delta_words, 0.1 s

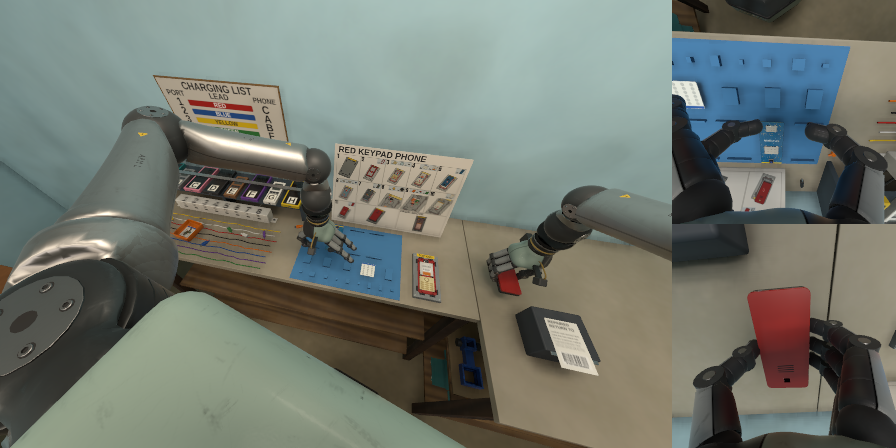R 520 624 318, 1 100 1, -98 0 22, 50, tips 0 -35 145, 23 33 146, 0 33 146, -23 33 146. L -48 604 394, 0 100 0, -97 0 25, 44, tips 0 32 129, 23 -102 129, 0 -30 131, -23 -102 129. Base. Head 27 50. Camera 686, 0 77 64, 100 0 0

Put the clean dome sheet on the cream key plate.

R right 0 close 15t500532490i500482495m500482495r500482495 L right 52 down 9 near 12 ccw 1 open 1t500500500i500500500m500501500r500500500 B500500500 E500500
